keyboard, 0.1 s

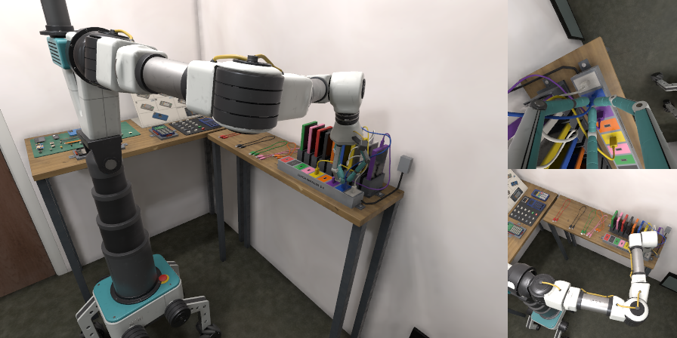R 280 436 762, 17 97 17, -95 11 29, 9, tips 0 -13 198, 8 5 198, -10 5 198. Base. Camera 1358, 0 47 88, 100 0 0

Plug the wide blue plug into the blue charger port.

> z2
